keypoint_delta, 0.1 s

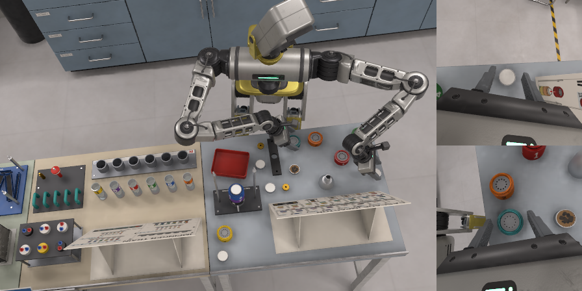R 173 1585 881, 57 82 5, 9 0 -100, 74. L 477 1585 734, 56 82 -10, -18 0 -98, 56. Base. Camera 1625, -7 88 48, 100 8 0

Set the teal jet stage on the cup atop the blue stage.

R500510500500501500500501500 L500500500 B500500500
